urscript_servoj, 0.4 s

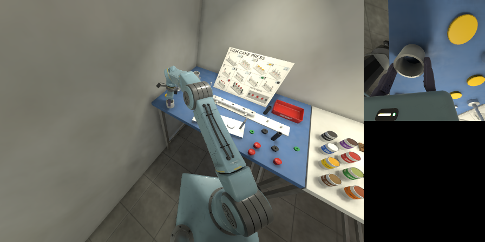R joints -28 63 3 49 -18 77 94, 665 361 42, -1 11 -99, 100 4 0, 56. Torso joints 507. Camera 14 194 638, 61 8 -79, 13 -99 0
servoj([-0.4927, 1.1022, 0.0468, 0.8498, -0.3115, 1.3450, 1.6349])
rq_move(55)
set_torso([0.507])

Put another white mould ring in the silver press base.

servoj([-0.4845, 1.0377, 0.0483, 0.9387, -0.2999, 1.3150, 1.6386])
rq_move(91)
